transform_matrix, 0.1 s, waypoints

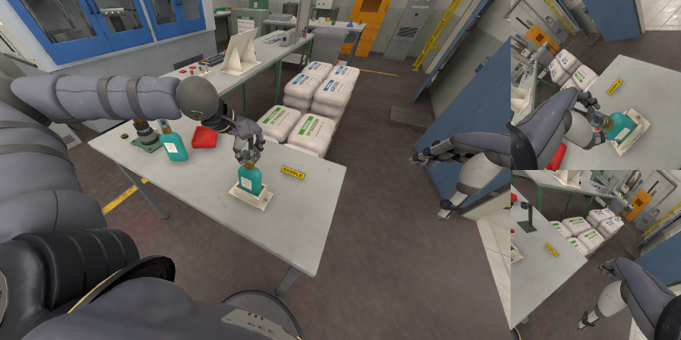R 416 -176 1156, 3 9 -100, 98 17 5, 96, tips 15 -12 123, 21 106 124, 4 106 125, -13 107 122, -28 104 102. L 447 194 1061, 0 0 -100, -93 36 0, 44, tips 15 -18 124, 24 -76 125, 6 -77 125, -10 -42 58, -22 -41 52. Camera 123 32 1397, 61 27 -74, 40 -92 0
right matrix: -0.173 0.984 0.034 0.416 0.981 0.169 0.090 -0.176 0.082 0.049 -0.995 1.156; gripper: 0.096; thumb: 0.015 -0.012 0.123; index: 0.021 0.106 0.124; middle: 0.004 0.106 0.125; ring: -0.013 0.107 0.122; little: -0.028 0.104 0.102
left matrix: -0.363 -0.932 0.004 0.447 -0.932 0.363 0.002 0.194 -0.003 -0.003 -1.000 1.061; gripper: 0.044; thumb: 0.015 -0.018 0.124; index: 0.024 -0.076 0.125; middle: 0.006 -0.077 0.125; ring: -0.010 -0.042 0.058; little: -0.022 -0.041 0.052

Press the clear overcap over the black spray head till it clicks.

right matrix: -0.160 0.987 0.032 0.416 0.984 0.156 0.085 -0.177 0.078 0.045 -0.996 1.157
left matrix: -0.372 -0.928 0.005 0.447 -0.928 0.372 0.002 0.194 -0.004 -0.004 -1.000 1.064; gripper: 0.051; thumb: 0.015 -0.013 0.124; index: 0.024 -0.080 0.125; middle: 0.006 -0.080 0.125; ring: -0.010 -0.040 0.064; little: -0.021 -0.040 0.057
